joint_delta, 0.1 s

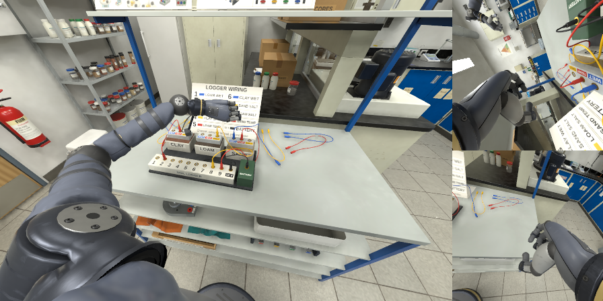R joints 53 64 -18 114 80 -90 43, 499 -299 300, 0 34 -94, 100 0 0, 15, tips 17 26 106, 17 68 108, 6 44 74, -9 40 66, -22 39 60. L joints 42 67 -32 97 123 -39 -125, 629 308 264, 94 -16 -30, 16 99 -5, 15, tips 17 -26 106, 17 -68 108, 7 -44 74, -10 -40 66, -21 -39 59. Torso joints 712. Base. Head 31 42. Camera 121 44 570, 64 38 -67, 52 -86 0

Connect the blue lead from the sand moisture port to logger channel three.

R501499499499500500500501t500500500i500500500m500500500r500501500l500500500 L611466388530334531737499t500500500i499500500m500500500r500500500l500500500 B500500500
